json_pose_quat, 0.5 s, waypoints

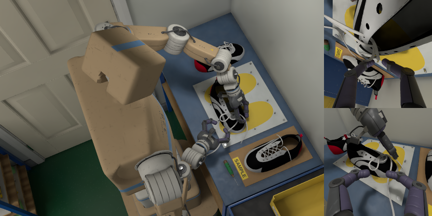R 336 -18 83, 76 49 -43, 49 -87 -12, 33, tips 0 -26 130, 0 24 130. L 449 -17 51, 13 -53 -84, 73 62 -28, 16, tips 0 17 146, 0 -16 147. Base. Camera 51 -580 1660, 5 43 -90, 92 -37 -12
{"right": {"position": [0.336, -0.018, 0.083], "rotation": [0.185, -0.825, -0.182, -0.502], "gripper": 0.033, "thumb": [0.000, -0.026, 0.130], "index": [0.000, 0.024, 0.130]}, "left": {"position": [0.449, -0.017, 0.051], "rotation": [0.170, 0.371, 0.884, -0.227], "gripper": 0.016, "thumb": [0.000, 0.017, 0.146], "index": [0.000, -0.016, 0.147]}, "base": [0.000, 0.000, 0.000]}

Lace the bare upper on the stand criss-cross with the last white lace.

{"right": {"rotation": [0.187, -0.824, -0.187, -0.501]}, "left": {"position": [0.446, -0.022, 0.042], "rotation": [0.171, 0.373, 0.883, -0.227], "gripper": 0.002, "thumb": [0.000, 0.009, 0.146], "index": [0.000, -0.008, 0.147]}}
